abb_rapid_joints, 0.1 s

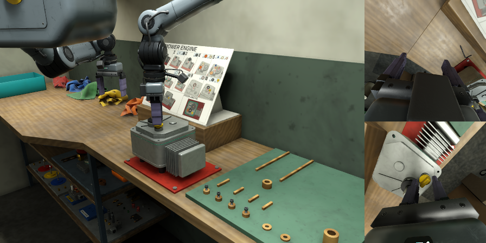R joints 87 22 -116 115 -66 -13 71, 346 -87 189, 0 0 -100, -94 -34 0, 36. L joints 41 -7 25 59 -78 -112 62, 590 229 193, 0 0 -100, 0 -100 0, 94. Torso joints 656. Base. Camera -512 -499 521, 88 34 -34, 34 -94 -4
T_ROB_R: MoveAbsJ [87.4,22.1,-115.8,115.3,-66.2,-13.4,71.3], vmax, fine, tool0;
T_ROB_R: g_MoveTo 35.8;
T_ROB_L: MoveAbsJ [40.6,-7.0,25.5,58.5,-78.5,-111.8,61.7], vmax, fine, tool0;
T_ROB_L: g_MoveTo 94.0;
Set_torso [656.0];
Set_base [0.0,0.0,0.0];

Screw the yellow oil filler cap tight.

T_ROB_R: MoveAbsJ [89.8,21.0,-118.7,115.7,-63.5,-12.1,42.7], vmax, fine, tool0;
Set_base [0.0,-0.1,0.0];
